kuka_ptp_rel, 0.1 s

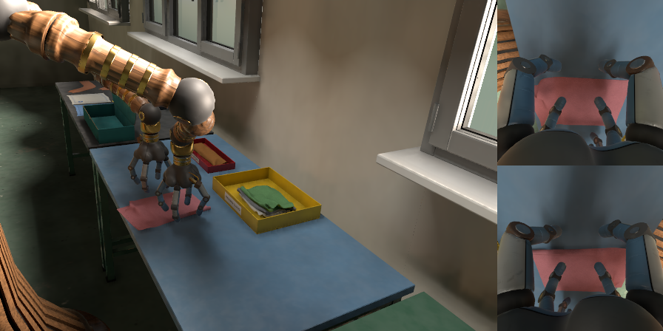R joints 33 70 -123 99 62 -63 -64, 555 -90 61, 0 0 -100, -80 60 0, 100, tips 0 -60 179, 59 0 179, 0 59 179, -59 0 179. L joints 49 62 -121 106 52 -73 -56, 520 156 61, 0 1 -100, 60 80 1, 100, tips 0 60 179, 60 0 179, 0 -60 179, -60 0 179. Torso joints 550. Base. Camera 104 -1315 808, 46 79 -40, 88 -48 6

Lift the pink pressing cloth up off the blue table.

R: PTP_REL {A1 0.06, A2 -0.39, A3 -0.29, A4 -0.34, A5 -0.37, A6 0.27, A7 -0.06}
L: PTP_REL {A1 0.14, A2 -0.43, A3 -0.28, A4 -0.38, A5 -0.36, A6 0.22, A7 0.32}
L: GRIP(99.6)
